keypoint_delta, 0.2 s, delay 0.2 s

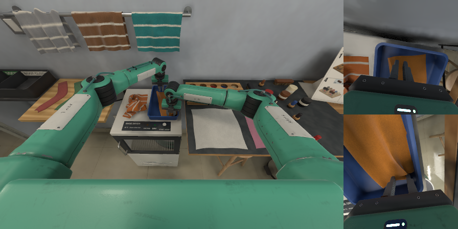R -5 594 456, -4 100 0, 99 4 -13, 30. L -79 564 678, 0 99 15, 100 1 -2, 12. Base. Head 0 52. Camera 1388, 0 79 61, 100 0 0

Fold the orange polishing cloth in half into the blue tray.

R496502500492500499510500501 L500500500 B500500500
